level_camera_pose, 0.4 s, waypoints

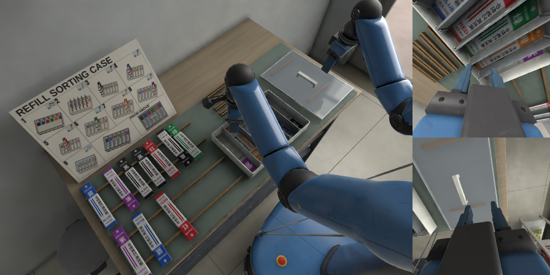R 419 722 689, -7 99 8, 76 0 65, 44. L 57 750 469, -3 100 1, -4 1 -100, 44. Base. Camera 830, -4 87 48, 100 5 0
R605680422493599508576500565044 L514688367497600501496501400044 B500500500

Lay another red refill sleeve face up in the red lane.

L500688356502600502560500420044
